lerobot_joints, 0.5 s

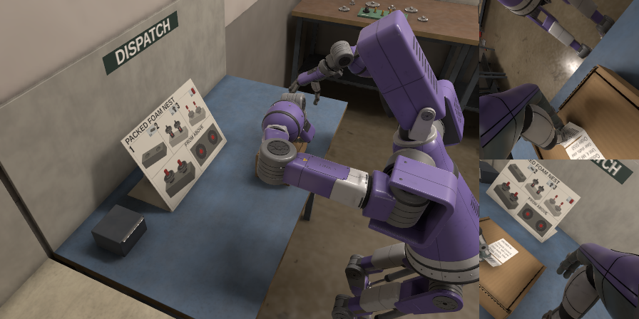R joints 83 78 -39 120 77 -75 26, 472 -304 1060, 0 0 -100, 97 23 0, 67, tips 15 6 125, 21 88 126, 5 89 125, -13 89 122. L joints 120 10 -93 93 -76 63 77, 449 -150 988, 50 -40 -77, 86 20 46, 0, tips 16 -40 124, 18 -50 125, 6 -45 63, -10 -43 56. Torso joints 424. Base. Camera 140 880 1840, 34 -66 -67, -89 -46 0
{"right_j1.pos": 83.0, "right_j2.pos": 78.4, "right_j3.pos": -39.1, "right_j4.pos": 120.4, "right_j5.pos": 77.5, "right_j6.pos": -75.1, "right_j7.pos": 26.0, "right_grip.pos": 70, "right_thumb_x.pos": 15.3, "right_thumb_y.pos": 5.7, "right_thumb_z.pos": 124.8, "right_index_x.pos": 21.3, "right_index_y.pos": 87.8, "right_index_z.pos": 125.6, "right_middle_x.pos": 4.5, "right_middle_y.pos": 88.6, "right_middle_z.pos": 125.4, "right_ring_x.pos": -12.8, "right_ring_y.pos": 88.8, "right_ring_z.pos": 121.7, "left_j1.pos": 119.9, "left_j2.pos": 9.8, "left_j3.pos": -92.9, "left_j4.pos": 93.1, "left_j5.pos": -75.9, "left_j6.pos": 62.9, "left_j7.pos": 76.7, "left_grip.pos": 0, "left_thumb_x.pos": 15.9, "left_thumb_y.pos": -39.9, "left_thumb_z.pos": 123.9, "left_index_x.pos": 18.0, "left_index_y.pos": -49.9, "left_index_z.pos": 125.3, "left_middle_x.pos": 6.4, "left_middle_y.pos": -44.7, "left_middle_z.pos": 63.3, "left_ring_x.pos": -9.9, "left_ring_y.pos": -43.2, "left_ring_z.pos": 55.5, "t1.pos": 424.2, "forward.pos": 0.0, "left.pos": 0.0, "turn_left.pos": 0.0}

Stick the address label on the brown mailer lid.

{"right_j1.pos": 83.1, "right_j2.pos": 78.4, "right_j3.pos": -39.1, "right_j4.pos": 120.5, "right_j5.pos": 77.5, "right_j6.pos": -75.1, "right_j7.pos": 26.0, "right_grip.pos": 70, "right_thumb_x.pos": 15.3, "right_thumb_y.pos": 5.6, "right_thumb_z.pos": 124.8, "right_index_x.pos": 21.3, "right_index_y.pos": 87.9, "right_index_z.pos": 125.6, "right_middle_x.pos": 4.5, "right_middle_y.pos": 88.4, "right_middle_z.pos": 125.4, "right_ring_x.pos": -12.7, "right_ring_y.pos": 88.1, "right_ring_z.pos": 121.7, "left_j1.pos": 120.3, "left_j2.pos": 9.9, "left_j3.pos": -92.5, "left_j4.pos": 93.2, "left_j5.pos": -75.6, "left_j6.pos": 63.3, "left_j7.pos": 76.9, "left_grip.pos": 0, "left_thumb_x.pos": 16.9, "left_thumb_y.pos": -43.1, "left_thumb_z.pos": 122.8, "left_index_x.pos": 17.4, "left_index_y.pos": -47.3, "left_index_z.pos": 124.4, "left_middle_x.pos": 6.4, "left_middle_y.pos": -44.7, "left_middle_z.pos": 63.2, "left_ring_x.pos": -9.9, "left_ring_y.pos": -43.2, "left_ring_z.pos": 55.4, "t1.pos": 424.1, "forward.pos": 0.1, "left.pos": 0.1, "turn_left.pos": 0.0}
